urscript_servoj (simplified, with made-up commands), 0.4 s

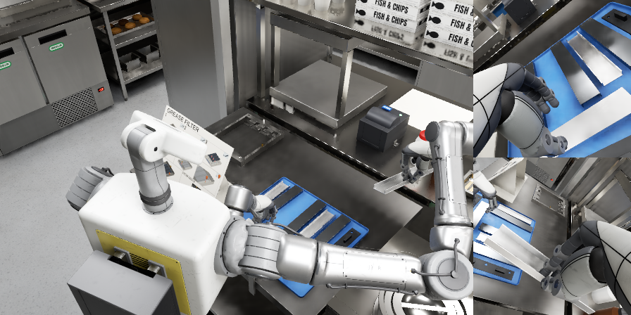R joints 30 77 1 98 105 -90 -31, 567 -500 1254, 0 0 -100, 57 82 0, 0, tips 17 43 134, 26 56 136, 7 57 135, -11 47 60. L joints 39 18 -74 114 7 -89 72, 491 -75 942, 0 0 -100, -95 32 0, 44, tips 14 -21 134, 25 -81 135, 7 -81 136, -11 -43 71. Torso joints 867. Base. Camera -440 -459 2113, 68 35 -65, 42 -91 -5
right: servoj([0.5224, 1.3516, 0.0242, 1.7051, 1.8356, -1.5693, -0.5441])
right: rq_move(255)
right: set_thumb([0.017, 0.043, 0.134])
right: set_index([0.026, 0.056, 0.136])
right: set_middle([0.007, 0.057, 0.135])
right: set_ring([-0.011, 0.047, 0.060])
left: servoj([0.6880, 0.3222, -1.2977, 1.9921, 0.1213, -1.5531, 1.2491])
left: rq_move(146)
left: set_thumb([0.014, -0.021, 0.134])
left: set_index([0.025, -0.081, 0.135])
left: set_middle([0.007, -0.081, 0.136])
left: set_ring([-0.011, -0.043, 0.071])
set_torso([0.867])
set_base([0.000, 0.000, 0.0000])

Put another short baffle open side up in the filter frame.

right: servoj([0.5222, 1.3512, 0.0239, 1.7063, 1.8351, -1.5684, -0.5432])
right: rq_move(254)
right: set_thumb([0.018, 0.057, 0.129])
right: set_index([0.024, 0.048, 0.133])
right: set_middle([0.006, 0.051, 0.132])
left: servoj([0.7227, 0.2304, -1.3072, 1.9791, 0.1324, -1.6386, 1.2832])
left: rq_move(168)
left: set_thumb([0.014, -0.024, 0.134])
left: set_index([0.025, -0.077, 0.135])
left: set_middle([0.007, -0.077, 0.135])
left: set_ring([-0.011, -0.044, 0.071])
set_base([0.000, 0.000, -0.0002])
